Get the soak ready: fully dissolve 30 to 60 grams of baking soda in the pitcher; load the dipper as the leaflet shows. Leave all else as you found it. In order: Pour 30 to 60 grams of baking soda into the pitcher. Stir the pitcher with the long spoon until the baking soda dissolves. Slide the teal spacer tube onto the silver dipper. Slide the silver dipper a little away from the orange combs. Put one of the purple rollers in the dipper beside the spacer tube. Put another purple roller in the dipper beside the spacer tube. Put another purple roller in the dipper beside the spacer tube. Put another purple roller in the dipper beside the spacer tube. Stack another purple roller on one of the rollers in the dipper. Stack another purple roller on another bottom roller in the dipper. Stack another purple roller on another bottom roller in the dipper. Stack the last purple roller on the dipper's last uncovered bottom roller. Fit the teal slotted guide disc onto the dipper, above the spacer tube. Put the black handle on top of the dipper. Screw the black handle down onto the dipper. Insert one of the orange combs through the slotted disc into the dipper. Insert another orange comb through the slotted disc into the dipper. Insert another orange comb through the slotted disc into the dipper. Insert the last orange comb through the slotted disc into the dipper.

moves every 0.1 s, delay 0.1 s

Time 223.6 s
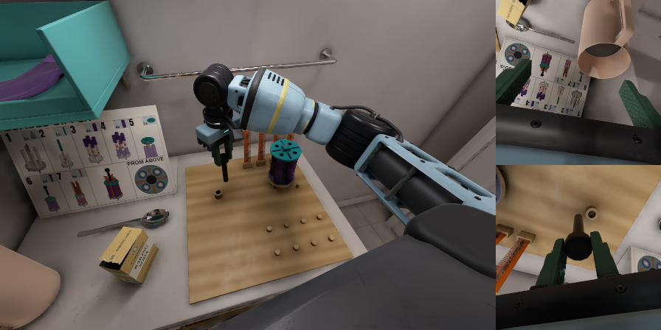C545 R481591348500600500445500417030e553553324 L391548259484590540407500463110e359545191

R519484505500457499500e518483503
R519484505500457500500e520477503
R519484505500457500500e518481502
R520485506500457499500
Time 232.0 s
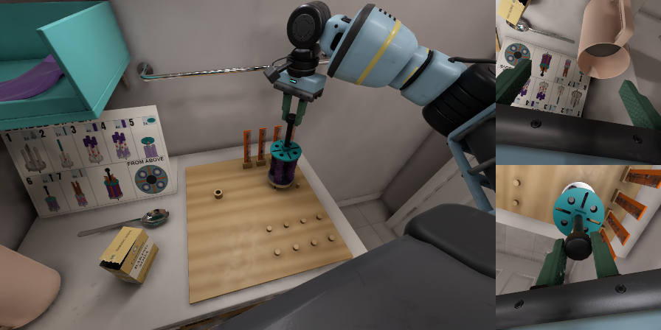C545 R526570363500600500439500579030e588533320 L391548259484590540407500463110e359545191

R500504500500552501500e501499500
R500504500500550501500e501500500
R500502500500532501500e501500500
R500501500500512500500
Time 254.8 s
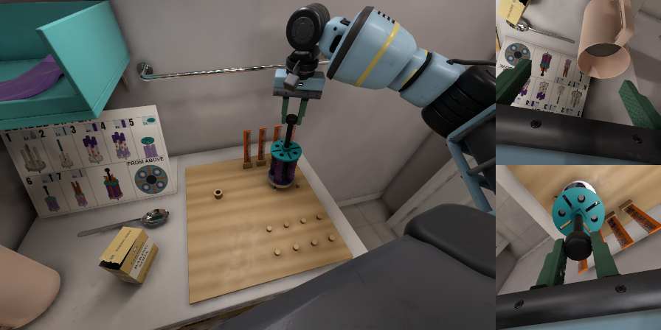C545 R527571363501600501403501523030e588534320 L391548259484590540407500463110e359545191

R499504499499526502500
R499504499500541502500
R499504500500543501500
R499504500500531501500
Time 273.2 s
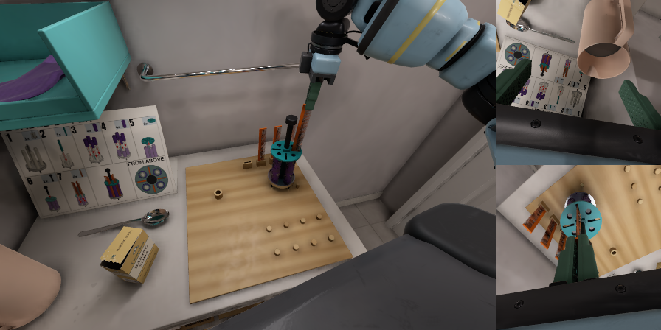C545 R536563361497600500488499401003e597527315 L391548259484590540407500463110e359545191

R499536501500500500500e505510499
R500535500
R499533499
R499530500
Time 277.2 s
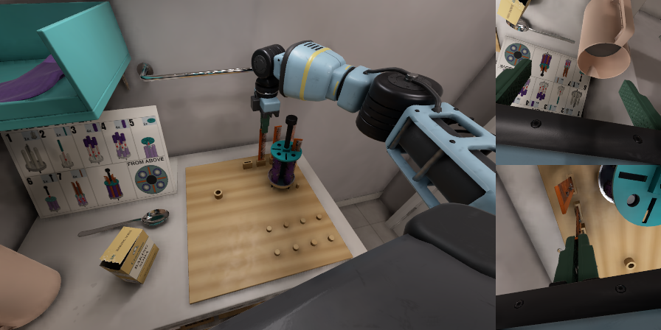C545 R510591384500600500525500403003e561537325 L391548259484590540407500463110e359545191

R501463496501509500500
R503459493500518501500
R505456490500528501500
R505455487500536501500e510476497
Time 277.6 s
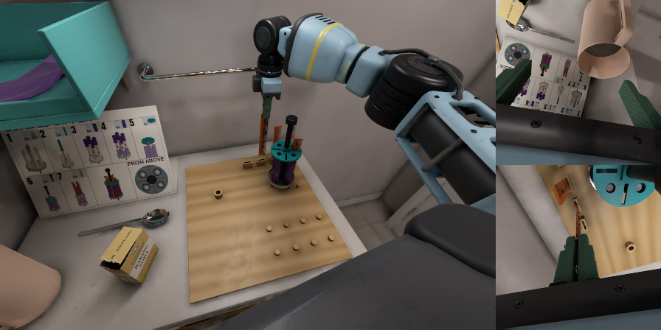C545 R511576382499600500505500400003e563531325 L391548259484590540407500463110e359545191

R505454485499540501500e510475495
R506455484499542501500e510477494
R507460481500543501500e514480494
R509467478500543501500e518483494
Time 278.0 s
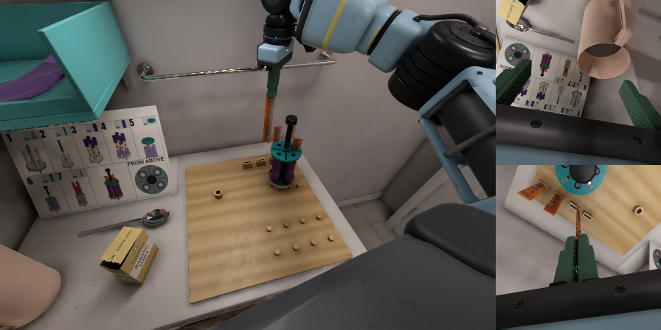C545 R514554374499600502440501420003e569519322 L391548259484590540407500463110e359545191

R512481471499542501500e527484490 Le500501501
R514493463499542501500e536487488
R516502459500543500500
R517506461500541500500
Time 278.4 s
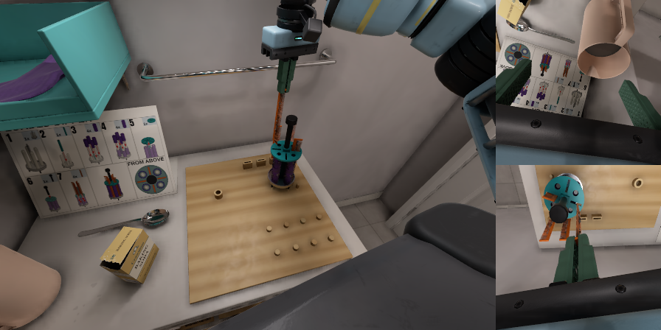C545 R520549359500600503404501472003e583514317 L391548259484590540407500463110e359545191

R515508472499533501500
R511506486499525501500
R507505499499515500500
R504504506500506500500
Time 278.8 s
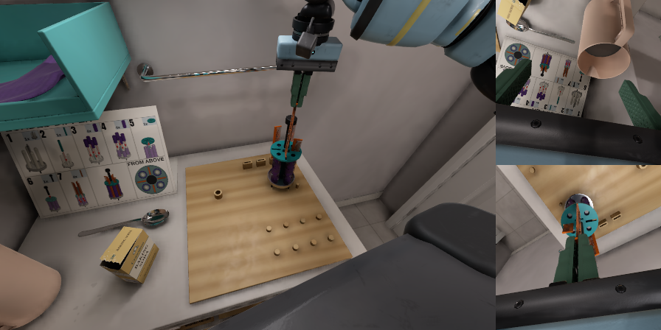C545 R525552351500600502401500511003e591515315 L391548259484590540407500463110e359545191

R502502506
hold
hold
hold
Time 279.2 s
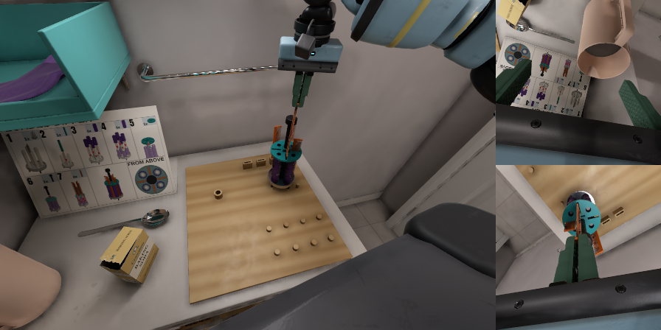C545 R526552353500600503401500512003e591516315 L391548259484590540407500463110e359545191

R499501500
R499503501
R500504501
R500505501
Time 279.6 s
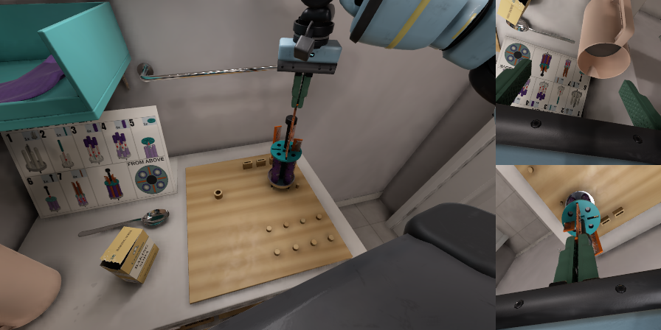C545 R526553353500600503401500512003e591516315 L391548259484590540407500463110e359545191

R500505501
R500505501
R500504500e501499499
R500504500e501498499
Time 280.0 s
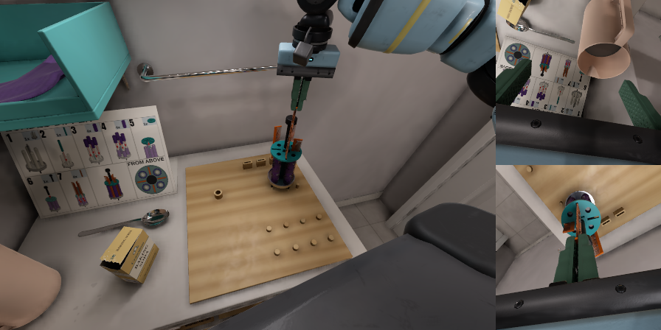C545 R526555353500600503401500512003e592516315 L391548259484590540407500463110e359545191

R500503500
R500502500 L500500500
hold
hold
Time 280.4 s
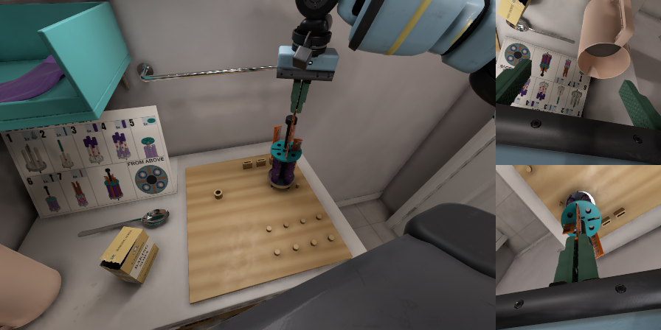C545 R526556353500600503401500512003e592517315 L391548259484590540407500463110e359545191

hold
R500515500
R500531501
R500538502
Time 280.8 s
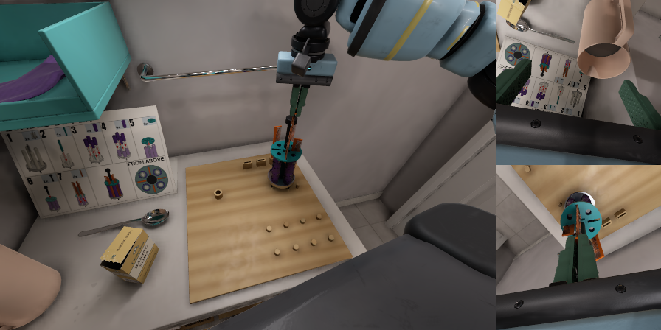C545 R526563354500600503401500512003e593520316 L391548259484590540407500463110e359545191

R500536502
R500535501e504512501
R500534500e502509501
R500528501e502510501
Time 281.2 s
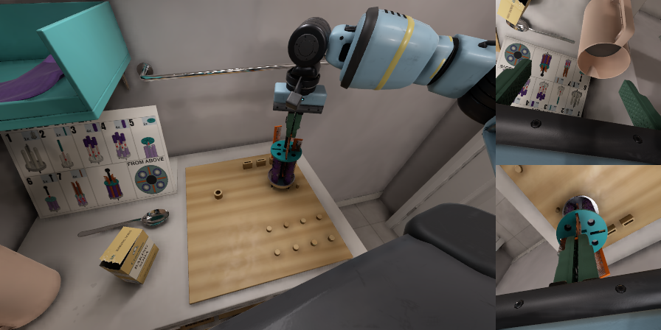C545 R526579354500600503401500512003e594525316 L391548259484590540407500463110e359545191

R500522501e501508501
R501516501e501507501
R500508500500500500513
hold
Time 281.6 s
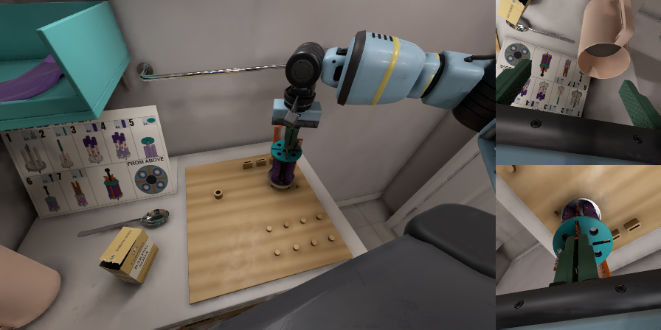C545 R526586354500600503401500512003e594528316 L391548259484590540407500463110e359545191

hold
hold
hold
hold
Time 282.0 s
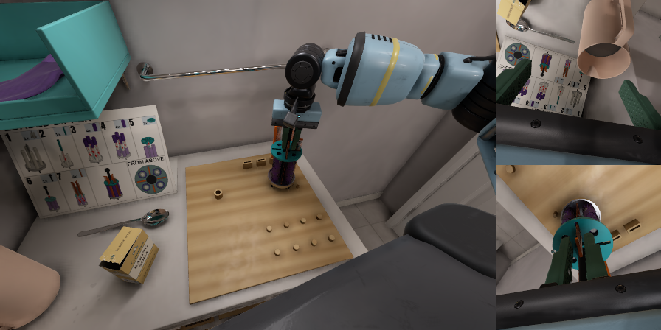C545 R526585354500600503401500512016e594528316 L391548259484590540407500463110e359545191

R500481495500499500500
R502463490500497500512
R510464494500490500500
R520477501499482500500
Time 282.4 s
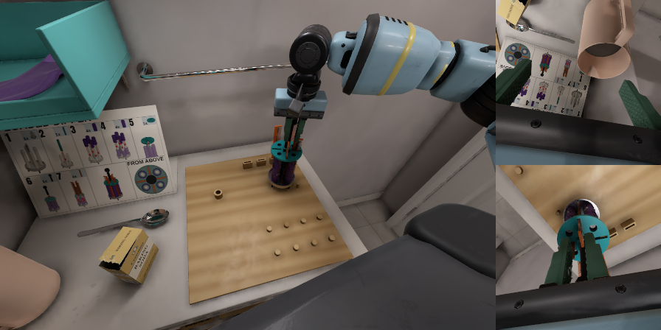C545 R528574352500600503400500504028e597524315 L391548259484590540407500463110e359545192

R531490511499473500500e518499490
R538500518500465499500
R539505521500461499500
R534507522500460499500
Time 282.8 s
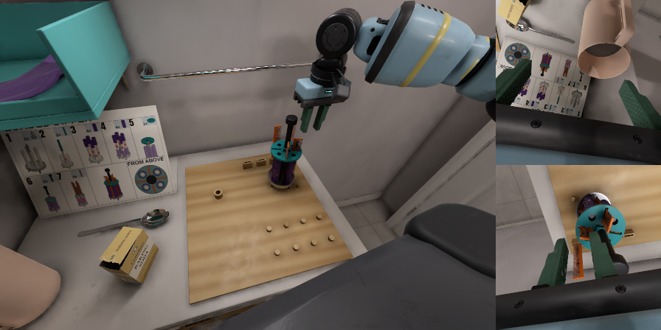C545 R543572358499600502410500457028e604526311 L391548259484590540407500463110e359545191

R517507524500460499500
R499508527500460499500e483501511
R480510530500460499500e468497518
R468510531500460499500
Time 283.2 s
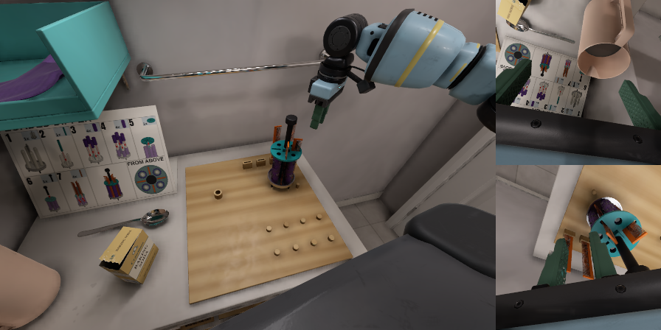C545 R544576370499600500450499413028e598528315 L391548259484590540407500463110e359545191

R463510531501460499500
R464511530501461499500
R468513527501465499500
R473514522501471500500
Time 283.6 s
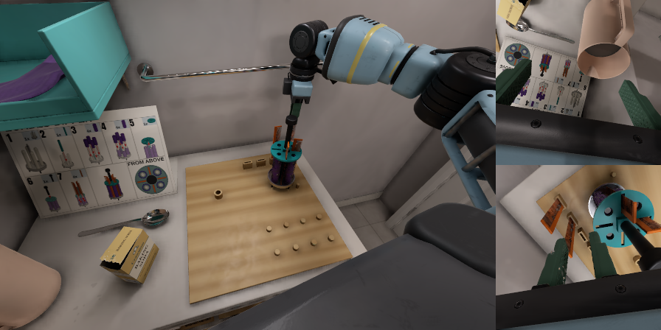C545 R529581383500600499505499400028e577530323 L391549259484590540407500463110e359545191

R482513515501481500500
R490510508501490500500
R496506503
hold
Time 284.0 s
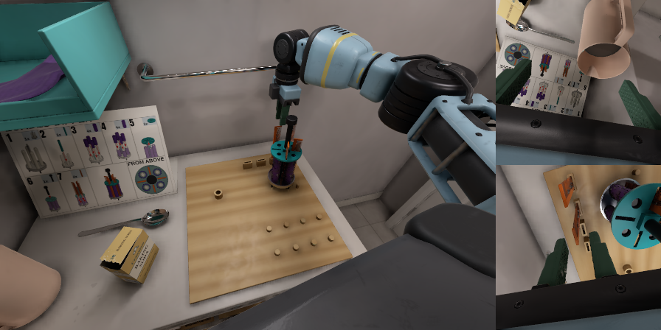C545 R524586387500600500524500403028e569533324 L391548259484590540407500463110e359545191

hold
R500510500500500499500
R500519500500499499500
R500519499
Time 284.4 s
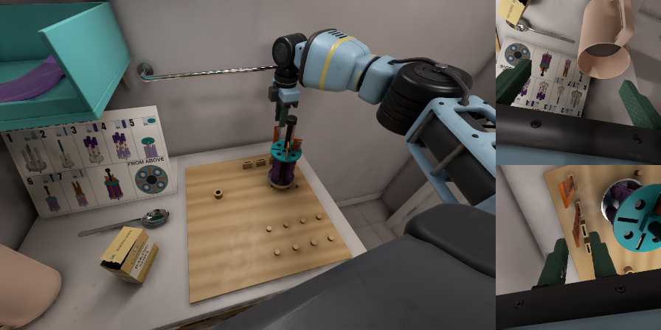C545 R523590387500600500524500403028e568535325 L391549259484590540407500463110e359545191

R501511500500500500472e502502500
R501505500
hold
hold
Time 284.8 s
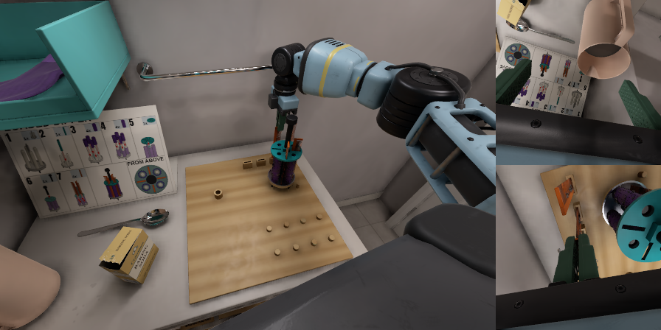C545 R524593387500600500524500403003e569535324 L391548259484590540407500463110e359545191

R500498500
R500487500
R500475500500502500500
R499470498500509500500
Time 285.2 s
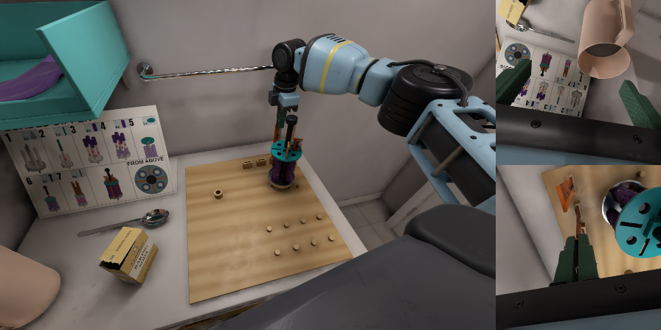C545 R524587387500600500523499403003e569533324 L391548259484590540407500463110e359545191

R498471497500517500500
R497475495500527501500
R496479494500536501500e502487498
R497482494500540500500e501488498
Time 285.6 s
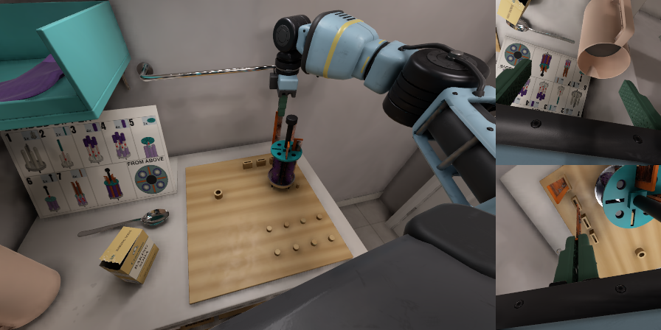C545 R523576385500600500484500401003e569527324 L391548259484590540407500463110e359545191

R496482494500541500500e501489497
R496483493500542501500e502489498
R496482493500542501500
R497483494500542501500
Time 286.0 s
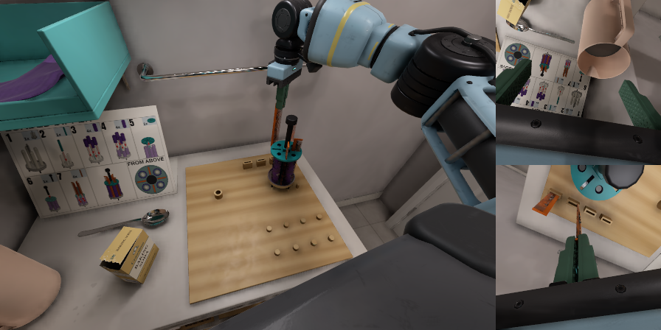C545 R521568382500600501429500430003e570523323 L391548259484590540407500463110e359545191

R496483494500542500500
R496483494500542500500
R496482493500542501500e500487497
R497483493500542501500
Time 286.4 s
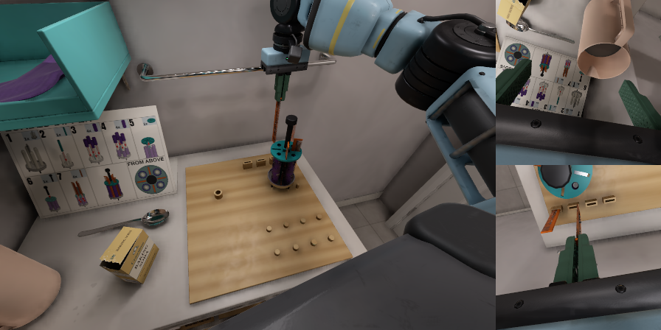C545 R519562380500600501402500478003e570520322 L391548259484590540407500463110e359545191

R496482493500542500500
R496483493500542500500
R496484493500542500500e498490496
R495488491500542500500e499489496
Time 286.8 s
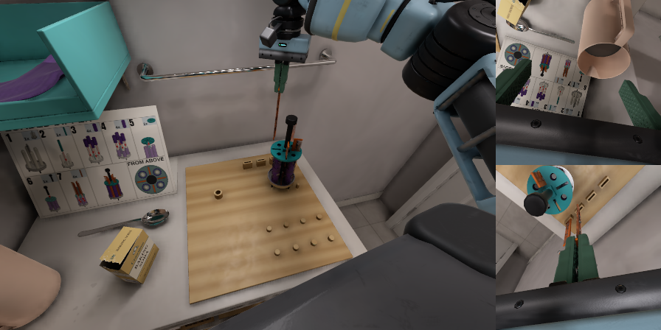C545 R518553376501600501412501548003e569514320 L391548259484590540407500463110e359545191

R493491489500542500500e500491496
R492495486500542500500e503493496
R492499484500542500500
R492498484500542500500
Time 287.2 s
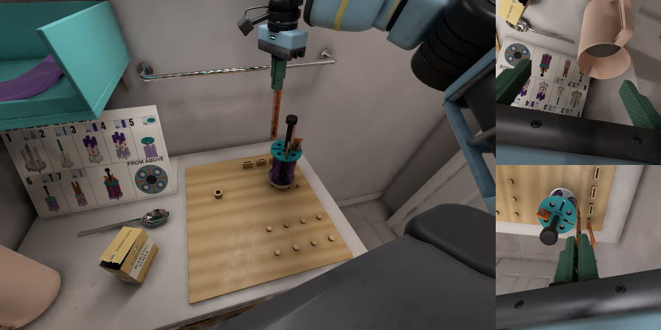C545 R515551370503600501458500591003e570511319 L391548259484590540407500463110e359545191

R493500484500540500500
R499502486500533500500
R507502489500524500500e513495496
R511502493500514500500e515498496
